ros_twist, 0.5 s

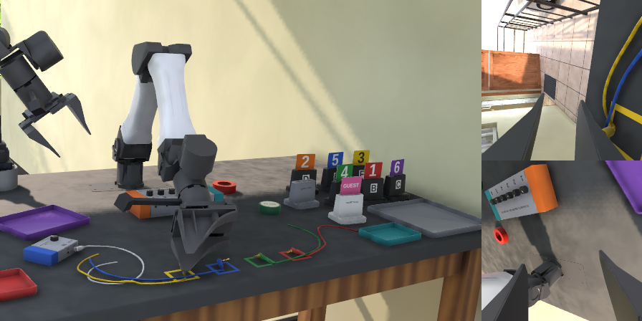R 199 123 144, 5 60 -80, -1 -80 -60, 75. L 633 200 48, 90 -14 -42, -41 6 -91, 36. Camera 1516 -207 434, -85 47 -22, 47 88 8

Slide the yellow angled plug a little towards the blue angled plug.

right_twist: {linear: {x: 0.000, y: 0.000, z: 0.000}, angular: {x: 0.00, y: 0.00, z: 0.00}}
right_gripper: {position: 0.075}
left_twist: {linear: {x: -0.035, y: 0.000, z: -0.032}, angular: {x: -0.01, y: -0.02, z: -0.02}}
left_gripper: {position: 0.036}
